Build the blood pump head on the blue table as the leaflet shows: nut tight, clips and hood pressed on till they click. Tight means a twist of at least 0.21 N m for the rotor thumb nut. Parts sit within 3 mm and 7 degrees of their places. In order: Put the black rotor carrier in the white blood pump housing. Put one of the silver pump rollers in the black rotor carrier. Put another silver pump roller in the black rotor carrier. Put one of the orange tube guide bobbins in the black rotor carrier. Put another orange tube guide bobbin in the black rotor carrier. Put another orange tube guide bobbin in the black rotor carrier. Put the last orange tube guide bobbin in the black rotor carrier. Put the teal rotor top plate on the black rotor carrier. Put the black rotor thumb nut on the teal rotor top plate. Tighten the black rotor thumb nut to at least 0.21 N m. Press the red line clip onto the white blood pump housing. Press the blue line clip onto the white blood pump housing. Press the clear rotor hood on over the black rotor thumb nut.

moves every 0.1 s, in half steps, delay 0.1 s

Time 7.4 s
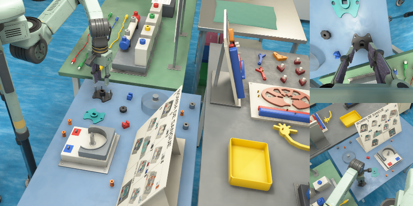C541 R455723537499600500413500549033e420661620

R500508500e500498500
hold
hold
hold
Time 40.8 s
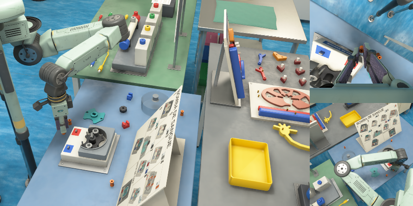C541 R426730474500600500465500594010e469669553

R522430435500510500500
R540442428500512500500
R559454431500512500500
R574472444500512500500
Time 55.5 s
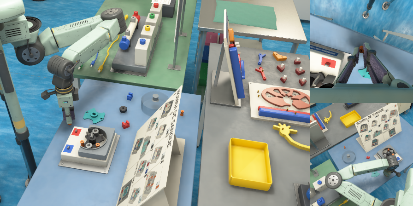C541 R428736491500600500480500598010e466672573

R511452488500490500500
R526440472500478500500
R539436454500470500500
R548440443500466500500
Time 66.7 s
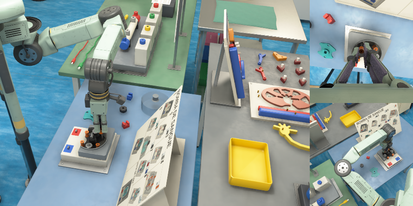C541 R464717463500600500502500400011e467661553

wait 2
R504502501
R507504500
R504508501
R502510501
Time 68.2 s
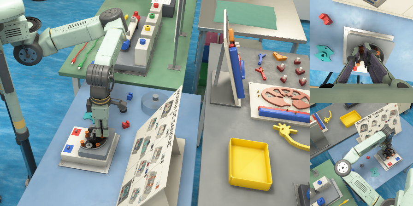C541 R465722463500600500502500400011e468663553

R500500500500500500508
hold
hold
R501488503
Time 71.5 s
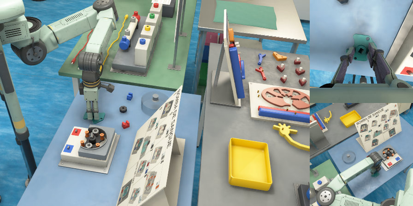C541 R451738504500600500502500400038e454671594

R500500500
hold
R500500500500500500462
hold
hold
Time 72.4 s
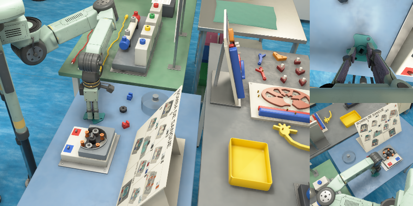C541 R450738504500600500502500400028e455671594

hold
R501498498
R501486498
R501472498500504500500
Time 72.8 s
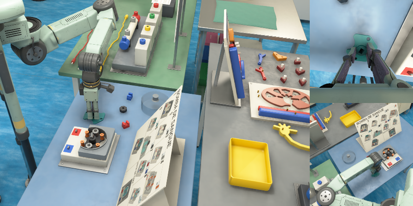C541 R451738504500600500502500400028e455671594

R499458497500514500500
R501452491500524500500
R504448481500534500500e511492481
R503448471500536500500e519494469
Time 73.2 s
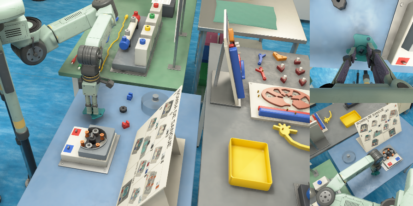C541 R451729502500600500491500400028e454668594

R504450462500538500500
R506454456500538500500
R505462450502538501500
R506466446500538500500
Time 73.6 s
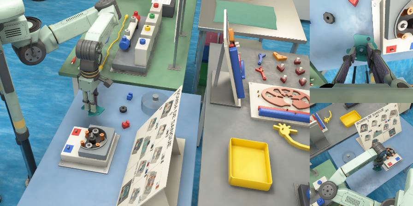C541 R452719495500600500464500407028e458666586

R508468442500538500500
R508470442498538499500
R509474441500538500500
R507478440500538500500
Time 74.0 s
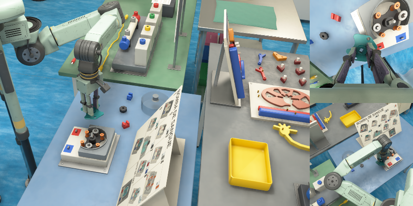C541 R453713483500600500441500420028e463665573

R508480438500538500500
R507482440498538499500
R508486438498538499500e515510435
R507492437498538499500
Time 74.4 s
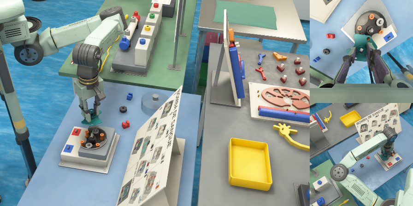C541 R455709470499600500421500439028e467664560

R506502441498536499500
R506510448498532499500
R504518466498522499500
R503524485500514500500
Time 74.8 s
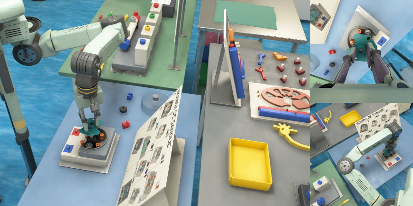C541 R456710459500600500409500459028e469666547

R501518496
R500508500
hold
hold
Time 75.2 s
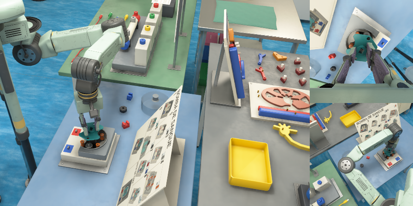C541 R456713458500600500407500464028e470668545

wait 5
R502506501500502500500
R503514499500504500500
R502520501500504500500
R500522500
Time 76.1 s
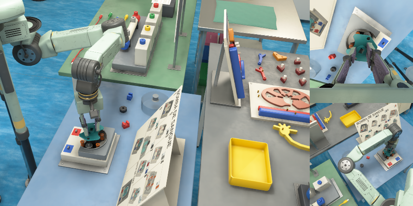C541 R456714458500600500407500464028e470669546

R500520500
R500518500
R500518500
R500518500
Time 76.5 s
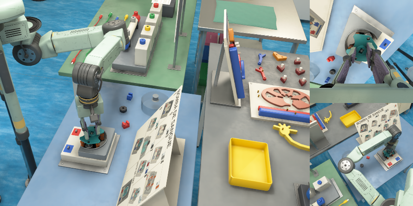C541 R456718458500600500406500465028e470671546

R500514500
hold
hold
R500500500500500500510
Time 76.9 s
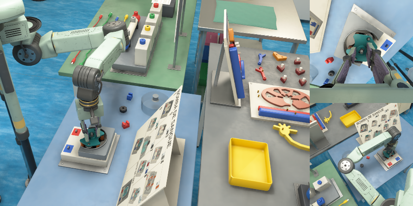C541 R456721458500600500406500465028e471672546

hold
hold
hold
hold
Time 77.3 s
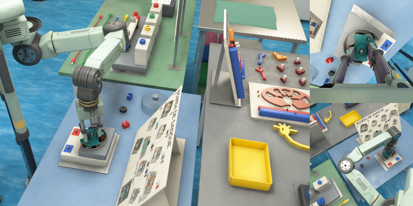C541 R456721458500600500406500465038e470672546

hold
R500490500
R500470500
R507456512500496500500
R515456535500488500500
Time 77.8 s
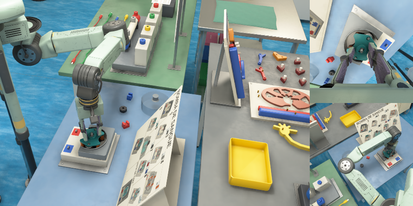C541 R456718458500600500406500465038e470671546

R526470561500478500500
R533490586500472500500
R538506596500470500500e486514599
R541516600500470500500e479516602
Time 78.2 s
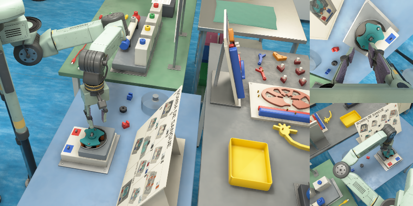C541 R461712469500600500412500453038e468668558

R542522599502470501500e466490600
R542526599502470501500e458484597
R540528598502470501500
R539532595500470500500
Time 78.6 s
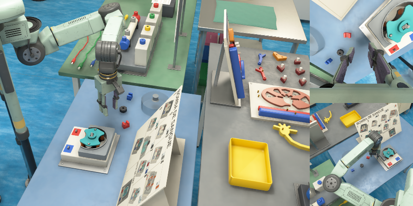C541 R470716490500600500424500435038e462668579

R539538592500472500500
R537544588500472500500
R528546570503476499500
R516544540503484499500
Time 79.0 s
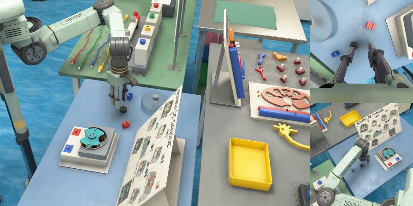C541 R478724509500600499439499421038e454672596

R505532513501492498500
R502518504
hold
hold
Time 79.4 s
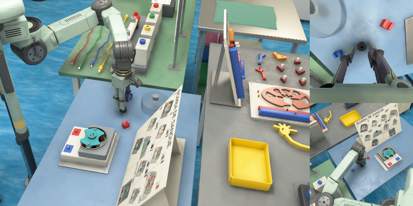C541 R480731514500600500445500416038e451675600

hold
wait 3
R499516497
R499532494500498500500
R498540496
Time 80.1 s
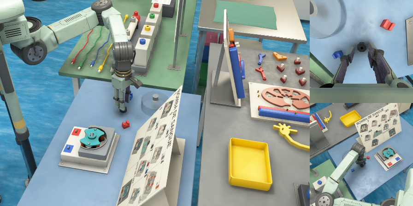C541 R480732514500600500445500416038e451675600

R498534499
R500520500
hold
hold
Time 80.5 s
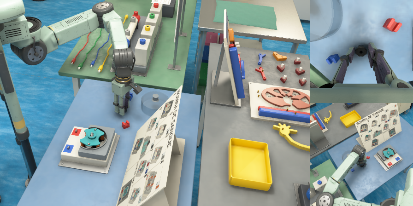C541 R480738513500600500446500416038e452678600

R500500500
R500500500500500500462
hold
hold
hold
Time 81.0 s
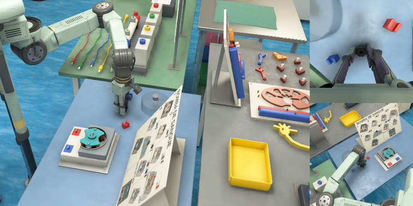C541 R480738513500600500446500416029e452678600

hold
hold
R500496500
R498478496500496500500
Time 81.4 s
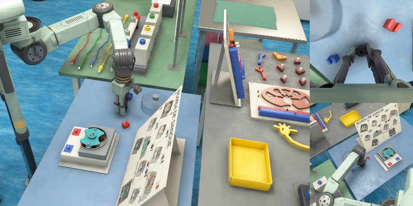C541 R480738513500600500446500416029e452678600

R495456489500490500500
R485436465500478500500
R476428440499466502500
R468432423502460501500
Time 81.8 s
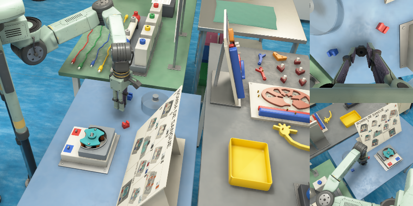C541 R478728509500600500456500410028e453674597

R465436416500460500500e530452428
R463440412500460500500
R461444408499458502500
R462450406499458502500e520454414
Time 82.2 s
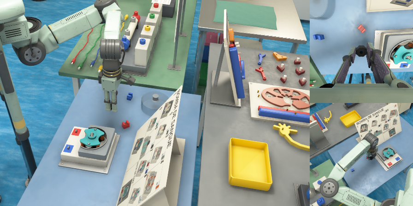C541 R470715491500600500483501401028e459663583

R461454405497458501500e525480413
R459460404498460499500e523486409
R461472405500460500500e522496404
R463494409500462500500e519506404
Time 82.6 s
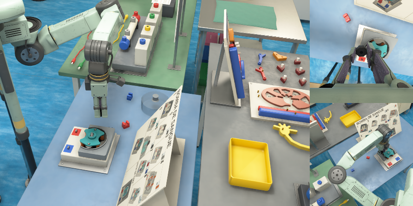C541 R462706472500600500512500401028e463656564

R466516419500464500500e515510418
R477534448498472499500
R491538477497482501500
R498530496
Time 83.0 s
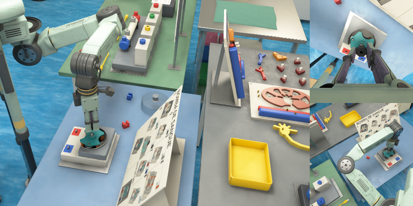C541 R456710458501600501534500406028e466657547

R502514501
R500502500500500500500
R500500500
hold
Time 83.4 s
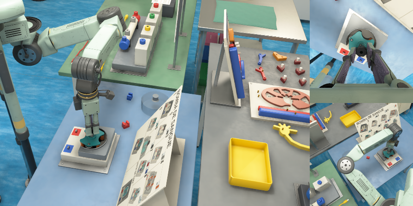C541 R456713458500600500536500407028e466659548

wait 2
R502502501
R503504502
R502508501
R500512500
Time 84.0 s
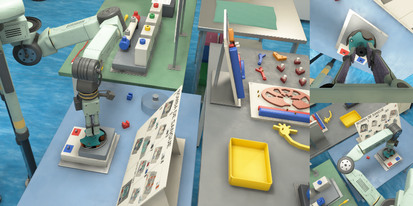C541 R457713458500600500536500407028e467659548

R500514500
R499512502
R499512502
R500510500500508500500
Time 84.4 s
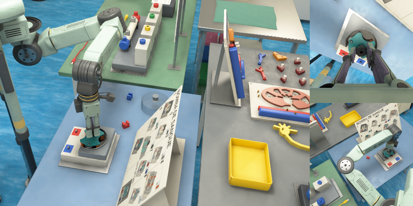C541 R457716458500600500536500407028e467660548

R498508499500546500500
R500508500500588500500
R499508502500610500500
R499508502500618500500e513544495
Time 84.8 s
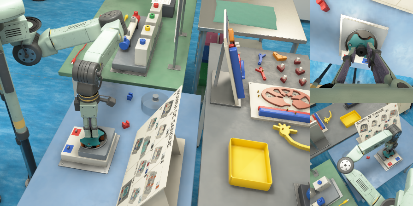C541 R457716458500600500497500400028e468662548

R499508502500618500500
R499508502500618500500
R499508502500620500500
R501508503500618500500e501504503
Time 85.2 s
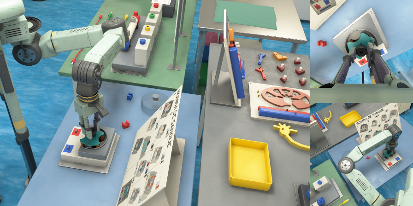C541 R457716458500600500425500434028e470669546

R499508504500618500500e501502503
R499508504500618500500e502508501
R502508504500618500500e499498504
R502508504500618500500
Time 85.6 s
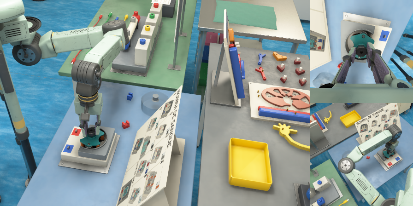C541 R456716458500600500401500511028e470671546

R502508504501616498500e502508501
R502508504501618498500e499498502
R504508505501616498500e501502503
R505508503501618498500e502506501
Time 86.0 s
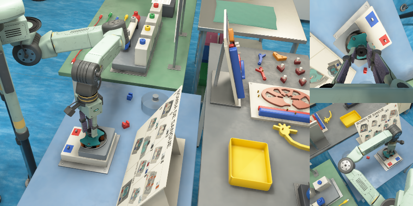C541 R456716458500600500440500580028e470670546

R505508503501618498500e499496504
R505508503501618498500e501502503
R506508502498616499500e502508501
R506508502498618499500e498494506
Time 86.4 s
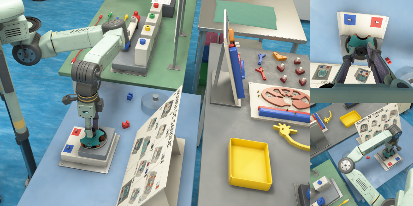C541 R456716458500600500518500598028e470670546

R504508501498618499500
R504508501498616499500
R506506499498616499500
R504506498498610499500
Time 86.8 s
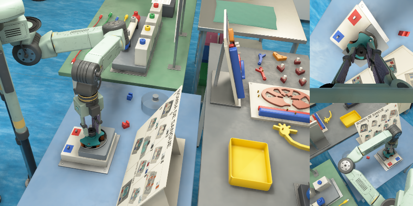C541 R456716458500600500585500553028e470671546

R504506498498572499500
hold
hold
hold
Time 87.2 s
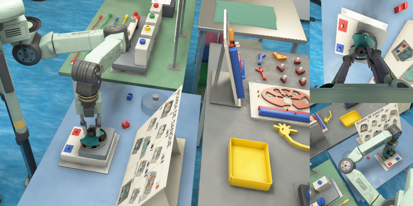C541 R456716458500600500599500514028e471675545

R503506499498500499510
R501506498498500499509
R501506498
hold
R500500500500478500500
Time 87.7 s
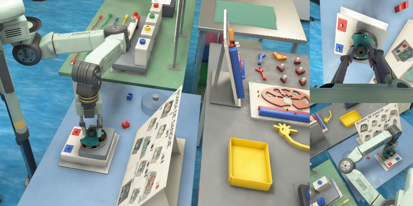C541 R456717458500600500599500514038e471675545

R500500500500436500500
R502500501500402500500
R502498501500390500500
R501500498500390500500
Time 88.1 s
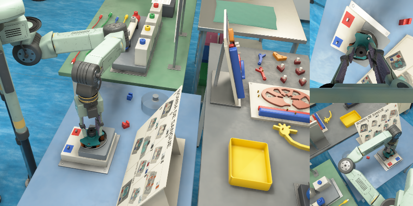C541 R456717458500600500586500551038e471672546

R500500500500390500500
R500500500500388500500
R500500500500388500500
R500500500499390502500
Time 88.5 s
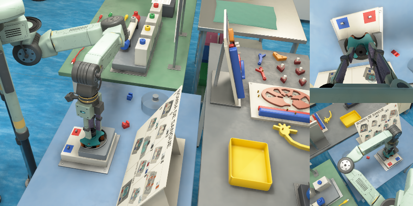C541 R457717458500600501526499597038e469666547

R500500500500388500500
R500500500500390500500
R500500500500388500500e499496502
R500500500500388500500
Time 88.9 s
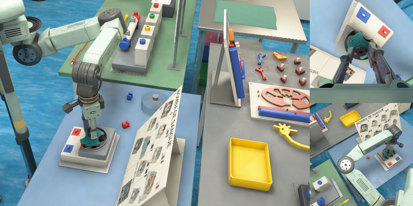C541 R457717458500600501450500587038e467659547

R500500500500388500500e501502503
R500498500500388500500e500502500
R500500500500388500500e501502503
R500500500500386500500e502506501
